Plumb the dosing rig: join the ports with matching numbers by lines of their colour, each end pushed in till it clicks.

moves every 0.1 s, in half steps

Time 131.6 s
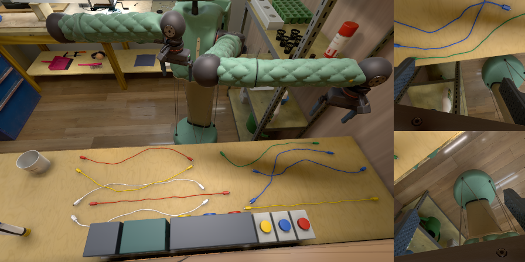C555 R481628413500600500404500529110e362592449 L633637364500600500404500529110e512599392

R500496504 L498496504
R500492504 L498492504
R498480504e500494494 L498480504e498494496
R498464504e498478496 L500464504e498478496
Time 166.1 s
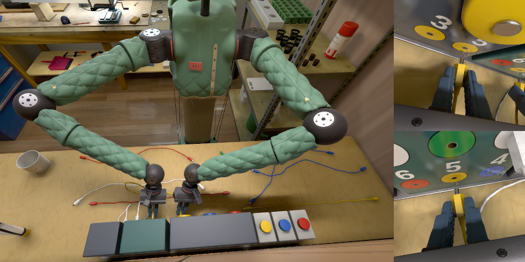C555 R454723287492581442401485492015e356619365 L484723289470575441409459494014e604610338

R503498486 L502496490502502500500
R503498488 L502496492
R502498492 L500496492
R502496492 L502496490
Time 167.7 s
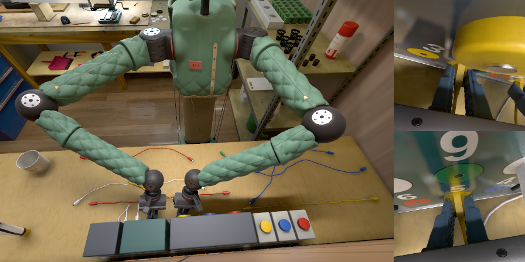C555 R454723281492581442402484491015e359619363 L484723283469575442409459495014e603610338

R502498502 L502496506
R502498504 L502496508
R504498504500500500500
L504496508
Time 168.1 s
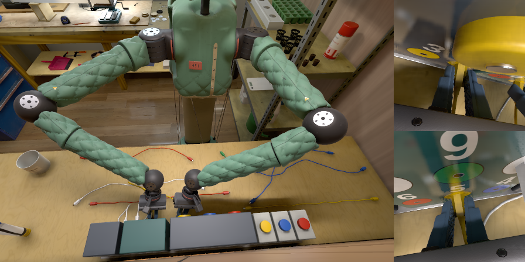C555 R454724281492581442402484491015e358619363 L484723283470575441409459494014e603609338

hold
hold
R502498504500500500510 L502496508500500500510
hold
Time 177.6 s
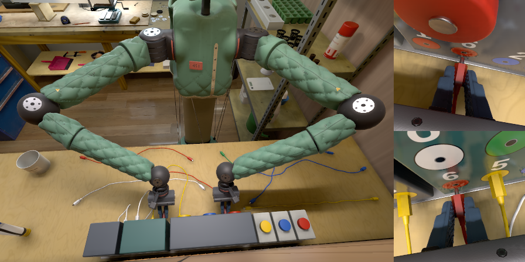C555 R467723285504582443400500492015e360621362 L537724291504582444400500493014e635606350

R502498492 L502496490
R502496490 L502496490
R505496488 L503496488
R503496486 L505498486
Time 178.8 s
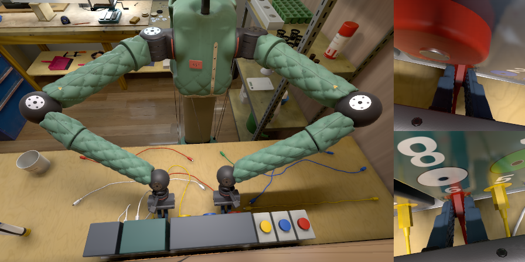C555 R467723282504582443400500492015e363620359 L537723287504583444400500493014e633606349

R502498494498500500500 L502498496498500500500
R502498500 L502498500500500500500
R502498502 L502498504
R502498504500500500500 L502498506
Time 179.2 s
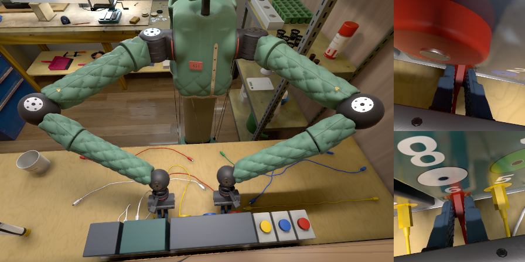C555 R467723282504582443400499492015e362620360 L537723287504583444400500494014e634606350

hold
hold
R502498504500500500510 L502498506500500500510
hold
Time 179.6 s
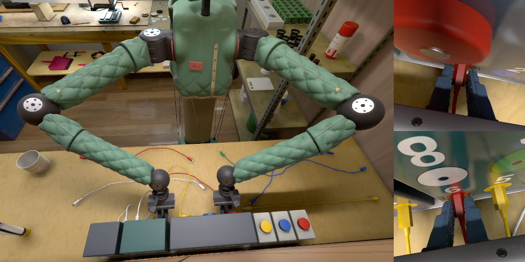C555 R467723282504582443400499492015e362620360 L537723287504582443400500494019e634606350

hold
R502496504
R502494504
R502488506 L502490508
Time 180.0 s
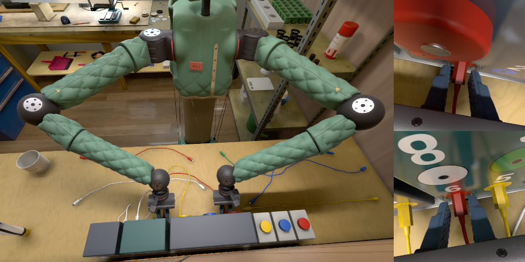C555 R467723282504582443400500492025e362620360 L537723287504582443400500494024e634606350

R500478510 L501480516500498500500e496490498
R491458518500504500500 L499464530500496500500e496482500
R479440525500508500500 L492454540500492500500e496478500
R458428532500514500500 L486460545500488500500e484488493
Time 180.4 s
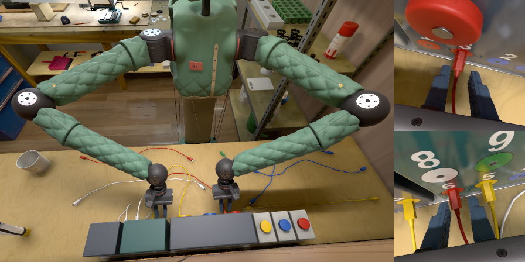C555 R464715286502582443400500495025e358616363 L536717293506582444401500490024e635602351

R436422531500518500500 L480468545500486500500
R418430530500518500500 L474482541500484500500
R407440528500520500500 L472494537500482500500
R397446525500522500500 L468498535500480500500
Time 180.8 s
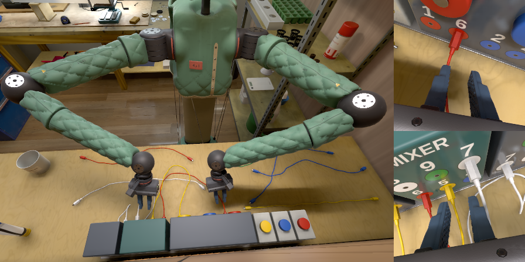C555 R446701292495582443400500509025e346611376 L530713301513582445402500478024e630601348

R391460523500522500500e449490570 L468498537500480500500
R387476521500522502500 L466500540500480500500
R385488519500522502500 L468498541500480500500
R385496519500522500500 L466496540500480500500
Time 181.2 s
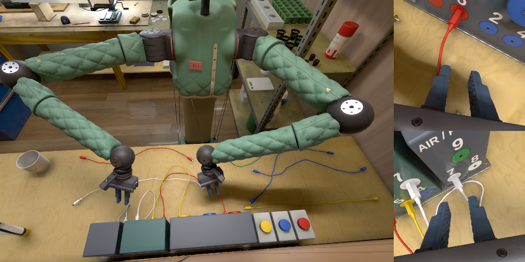C555 R426697295487582444403500522025e334610394 L524714308519582447406500466024e622604344

R381498520500524500500e463512568 L466498542500480500500
R383498520500524502500e465508566 L464500544500480500500
R385498519500524502500e471508561 L466498542500480500500
R383508516500524500500e473516561 L466498540500478500500
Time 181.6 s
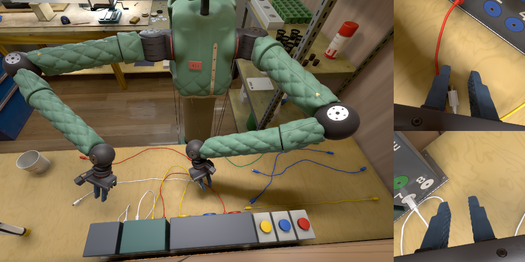C555 R398698299477582448408500540025e325613411 L515714317528582451413500451024e613608340

R387520517500522500500e477516555 L468498539500480500500
R393538519500522502500e482518543 L468500539500480500500
R397552517498520502500e491516530 L470498537500482500500
R403562515500520502500 L472498535500482500500
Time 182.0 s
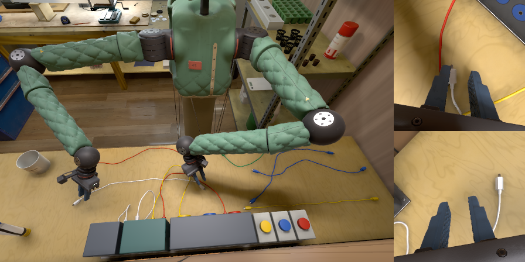C555 R376707302469582451415500553025e321616423 L509714324534582455420500440024e603612338

R409564516500520500500 L474498533500484500500
R415566514500520500500 L477502531500484500500
R429566515500518500500 L481508527500484498500
R451562510500518500500 L485518521500482500500
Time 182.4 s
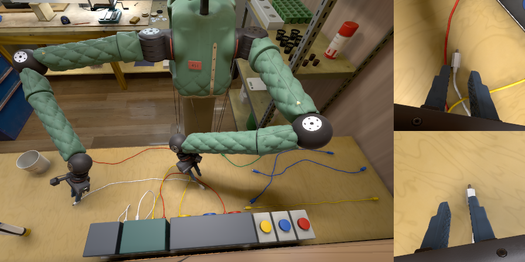C555 R359721305463582456423500564025e320619426 L504715330540582459428501431024e596616336

R472552507498518502500 L491524514498484500500
R488536503500514502500 L498524506498490500500
R498520504500508500500 L502518502500494500500
R502506502 L504508504
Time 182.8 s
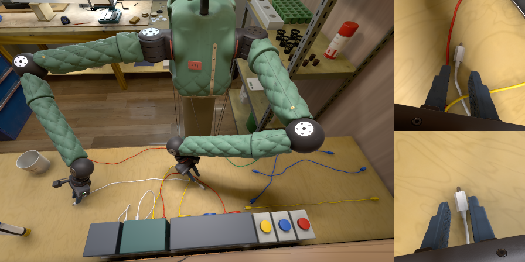C555 R356729305460582459429500570025e321621423 L503720331543582462433501426024e593621335

hold
R502496504 L502496504
hold
L502500500
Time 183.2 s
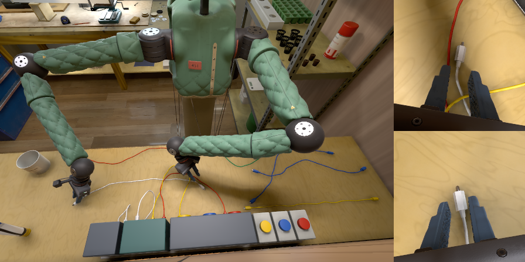C555 R356729305460582459429500570025e321621423 L503720331543582462433501426024e593621335

R502500502 L506508496
R500504502 L512516491498500500500
R498510500 L521528485
R498514498 L527538481
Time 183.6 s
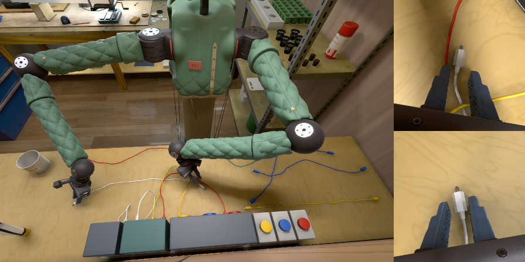C555 R356731305460582459429500570025e321621422 L505725328543582462433500426024e594623336

R498514498 L527544479
R498512498 L525542481
R496510500500500502500 L521534487
R498506500 L514522491
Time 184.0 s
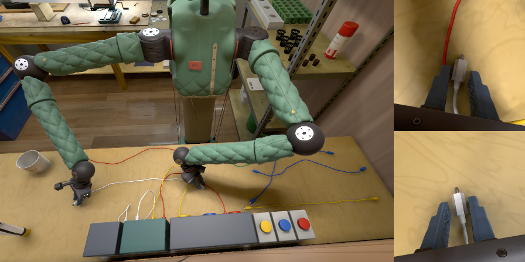C555 R355734304459582459429500570025e322622420 L510733324543582462433500426024e597627336

R498502502 L510512494
R500500502 L508508498
hold
hold
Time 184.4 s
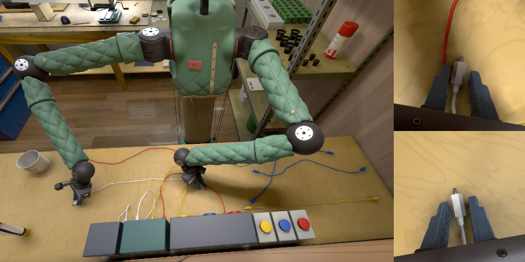C555 R354735304459582459429500570025e322622419 L510734324543582462433500426024e597628337

R504496500500500500475 L506504500500498500475
hold
hold
L504504500
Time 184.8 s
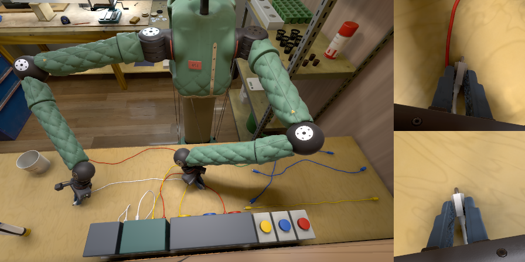C555 R355735304459582459429500570015e322622419 L510734324544582463434501425015e597628337

L504504498498502502500
hold
hold
hold
R502488502500498500500 L502496498
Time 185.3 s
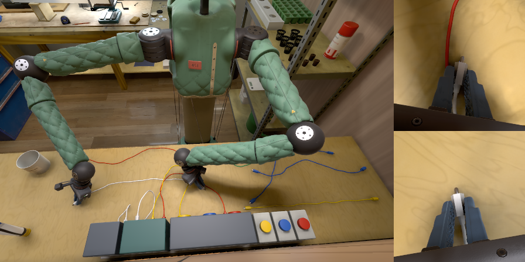C555 R355735304459582459429500570015e322622419 L510734324543582462433501426014e597628337

R506476500500496500500 L500484496498504502500
R516462499500492500500 L492468494498508502500
R528448497500486500500 L482450491500514500500
R544434496500478500500 L465434482500518500500
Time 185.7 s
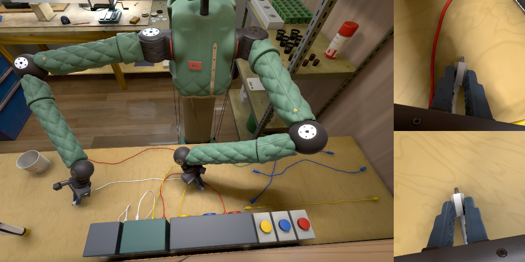C555 R357729303462582457425499566015e321621422 L509729322540582459429500429014e598623336

R561424491500472500500 L451424472500524500500
R575420486500470500500 L440418463500526500500
R583420482500472500500 L436420457500526500500
R589420480500470500500 L432420455500526500500
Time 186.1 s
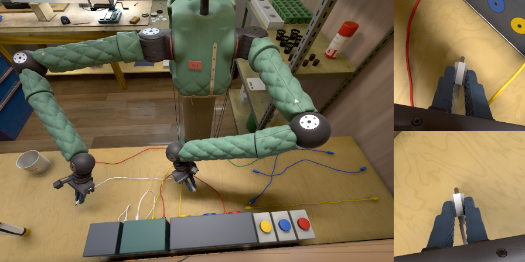C555 R371714300471582450413499550015e321619423 L497714315533582453418500442014e592612335

R587424480500472500500 L436424457500528500500
R581440482500472500500 L440434461500526500500
R577458484500474500500 L444448463498524502500
R573486479500474500500e520492449 L444462465498522502500
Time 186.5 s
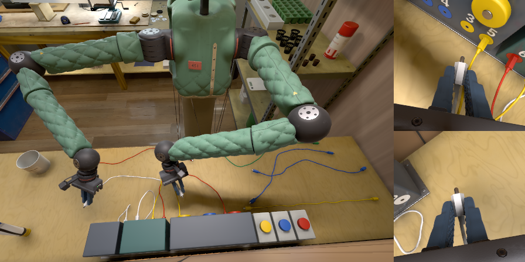C555 R388702295481582446405499532015e322617419 L484701306524582448409500458014e586603335

R573512477500476500500e525494435 L444476463500522500500
R575542472500474500500e530500425 L442490461500524500500
R578560468500472500500e534510418 L442500457500526502500
R567570471500470498500e536514426 L452512456500526502500
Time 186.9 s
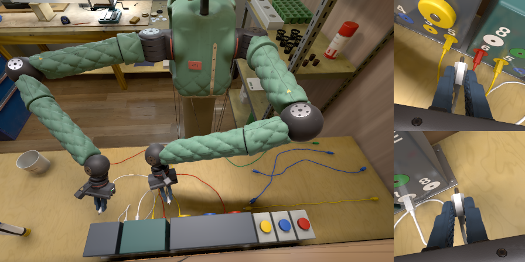C555 R403709289491582444401499514015e327617406 L471698298515582445403500474014e580602335

R553566476500472498500 L464522456500526500500
R533552484498476500500 L480524467498522500500
R518538491498480500500 L491524476498518502500
R508524498500486500500 L499518484498512502500
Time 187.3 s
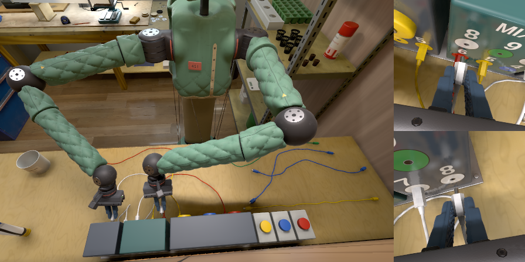C555 R410721284502582443400500496015e331619399 L466704289506582443401500489014e578605334

R504512500 L502512490500506500500
R502506500500498500500 L502504496500504500500
hold
L502498502
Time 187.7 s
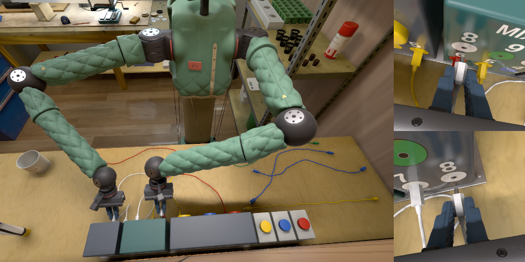C555 R410724284504582443400500493015e331620398 L466706288504582443400500493014e578607334

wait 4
L502496504
hold
hold
hold
R502494498500498500500 L504494498
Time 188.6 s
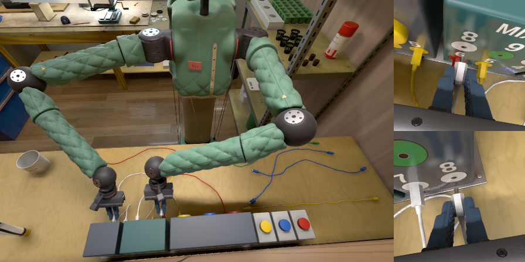C555 R410724284504582443400500493015e331620398 L466706288504582443400500493014e578607334

R504494492 L504492492
R505494488 L505494488
R505496488 L504496490502500500500
R500496490 L504496490
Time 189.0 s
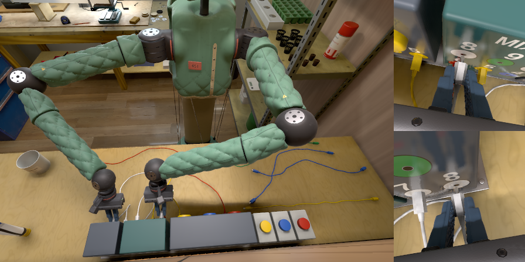C555 R411723281504582443400500492015e332620397 L466705285504582443400500493014e578607334

R500496490 L502496492
R502496490 L502496490
R505496488 L503496486
R505496484498500500500 L505496482498500500500
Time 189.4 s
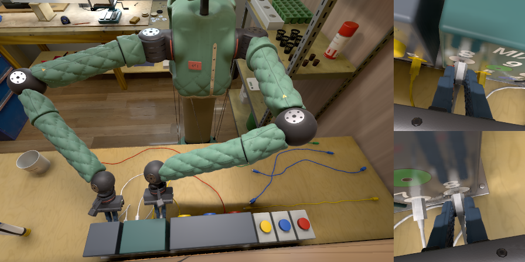C555 R411723279504582443400500492015e333620395 L466705283504583444400500493014e578607334

R505496480496500500500 L505496480496500500500
R505496476494500500500 L505496476494500500500
R503496478 L503496476
R503496476 L503496474494498502500
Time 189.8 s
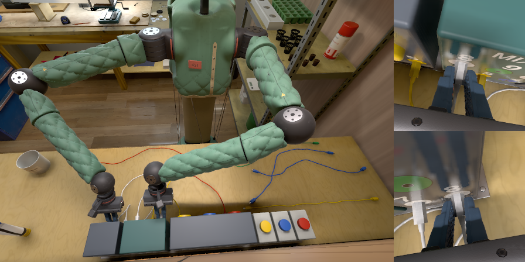C555 R411723278504582443400500492015e334620393 L466705282505583444400501493014e578608334

R503496478
R503496484 L503496480494500502500
R502496490496500500500 L503496488
R502496496498500500500e502498496 L502496494496500502500
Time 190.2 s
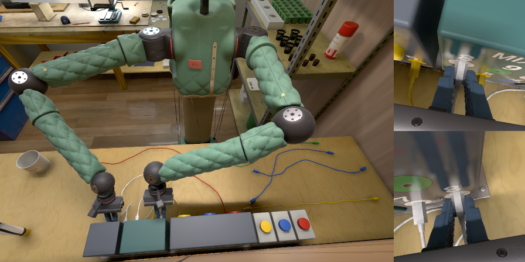C555 R411723278504582443400500492015e334620393 L466705282504582443400500493014e578608334

R502496500e502498496 L502496498498500500500
R504496502e504496492 L504496502
R504496504e504502494 L504496504e488502499
R504496504500500500500 Le490502500
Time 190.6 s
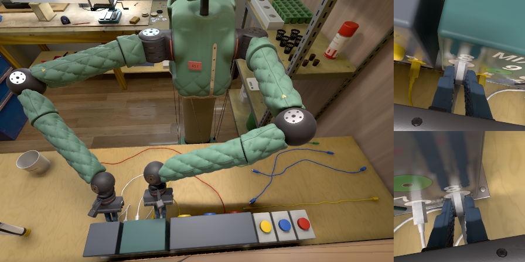C555 R411723278504582443400500492015e334619394 L466705282504582443400500493014e578607334

hold
hold
hold
R504496504500500500510 L504496504500500500510
hold
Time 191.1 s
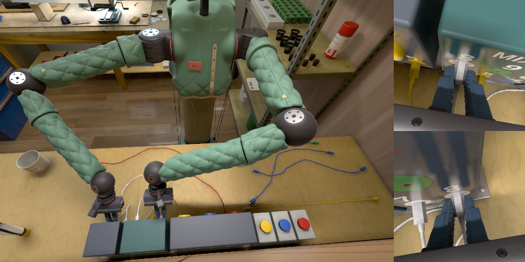C555 R411723278504582443400500492015e333619394 L466705282504582443400500493014e578606334

hold
hold
R502494504 L502496504
R500486506 L500494510
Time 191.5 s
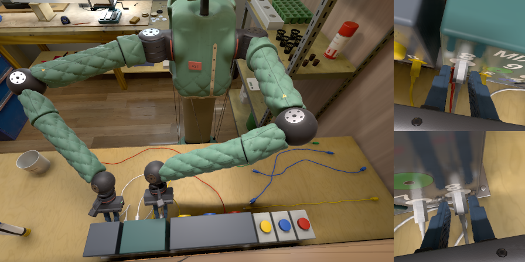C555 R411723279504582443400500492025e333619395 L466705283504582443400500493024e578606334

R502476510 L499492522
R511456519500502500500 L498484542
R525440525500506500500 L499478560500498500500
R545428532500512500500 L506474574500494500500
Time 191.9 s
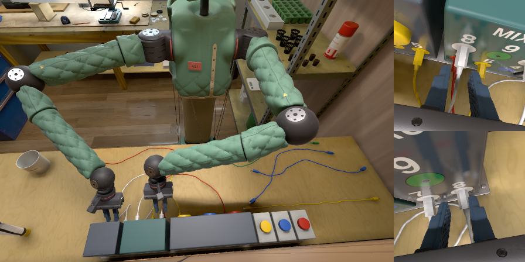C555 R413716281503582443400500494025e332617398 L466703290505582443400500493024e578604335

R565428533500514502500e515482473 L518476579500490500500
R583428530500516502500e528482453 L538478584500484500500
R589440526500516500500e537482442 L556480585500478500500
R593452522500516500500 L572482586502476500500
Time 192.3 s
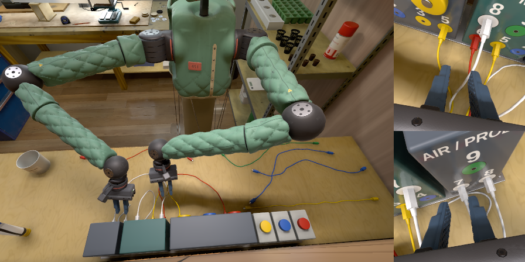C555 R427702287497582442400500505025e335614391 L472699306510582443402500482024e582601335

R589462520500516500500 L582480584502474500500
R589480520502516500500 L592488578500474500500
R591486518500516500500e564498419 L599490571500474500500
R597492517500516500500e570500415 L607494559500472498500
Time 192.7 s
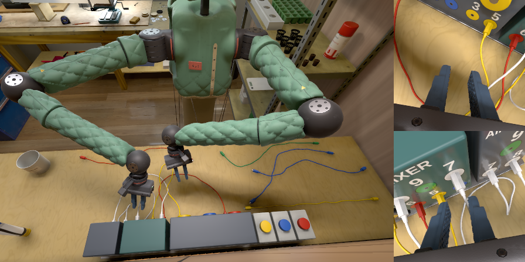C555 R443698290491582444401500515025e345612378 L487696320518582446405499467024e594598337

R603496517500516500500e580504412 L614498551502470498500
R607500517500518500500e588506410 L616500544502470500500
R609496517500518500500 L616498542500470500500
R613496519500518500500 L618498542500468498500
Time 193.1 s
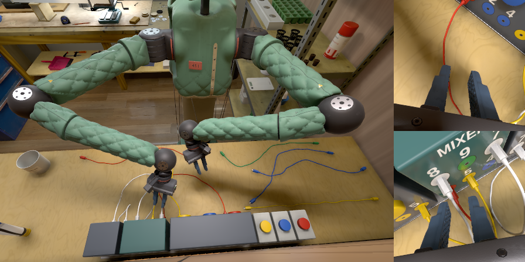C555 R467697293484582445404500528025e362612360 L513695330530582451415499447024e610598341

R611500519500518500500 L614502543500468498500
R611496519500518500500 L612500541500468500500
R611496519500518500500 L610498541500470500500
R613496519500518502500e623516436 L610500541500470498500e586502540
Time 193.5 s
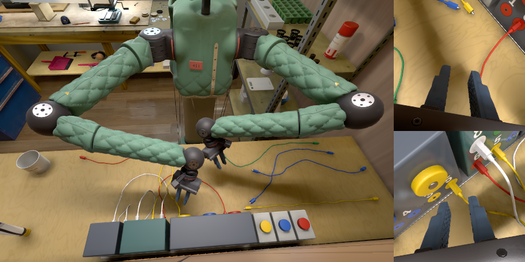C555 R489697297477582448409500541025e383615345 L536696338540582459429499430024e628600347

R615498519500518502500e627518438 L612500543500470498500
R613498517498518500500e625520448 L608500541500470500500
R613498519498518500500 L608498541500470500500
R613496519500518500500 L606498539500470498500
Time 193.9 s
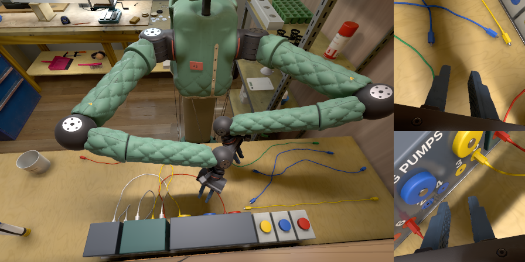C555 R513697300469582451415500552025e409618334 L559697346547582468445499416024e647600358

R611498519500518500500 L604498541500470498500
R609502517500518498500 L600500541502470500500e585506572
R609508519500518498500e635510480 L600498541500470500500
R605520517500518500500e637494486 L594498537500472498500
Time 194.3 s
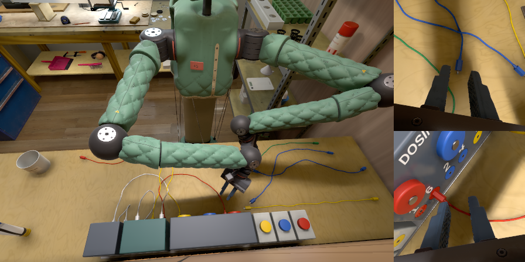C555 R536699303463582456422499563025e434621328 L581697354553582479464500407024e666601373

R603532517498516500500 L590502536500474498500
R597546517498514500500 L582510534500474500500
R591554516500514498500e622522506 L578520534500476500500
R589558514500514498500e626520512 L575532532500476498500e553524569
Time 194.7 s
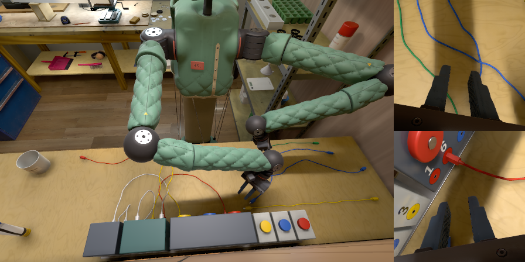C555 R557708306458582460430499571025e459624327 L599699360556582489481500402024e680604390

R589562514500514498500 L573546531500476498500
R579564514500514500500 L563556527500474498500
R566566511500516500500 L551564522500474500500
R542556508498514498500 L531558516500476500500
